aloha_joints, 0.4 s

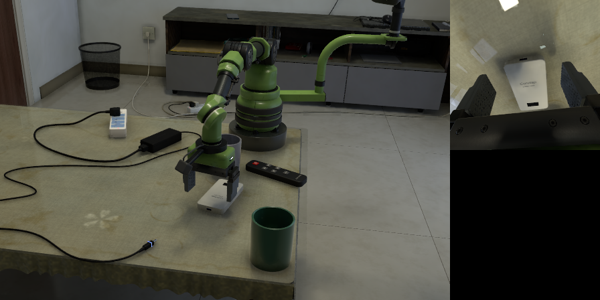R joints 22 75 47 -19 68 -13, 407 -166 518, 0 0 -100, -46 -89 0, 94. Camera 1408 -227 1077, -90 8 -42, 8 100 3
[0.388, 1.301, 0.826, -0.325, 1.189, -0.235, 1.00]

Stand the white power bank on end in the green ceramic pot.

[0.385, 1.420, 0.750, -0.308, 1.138, -0.216, 1.00]
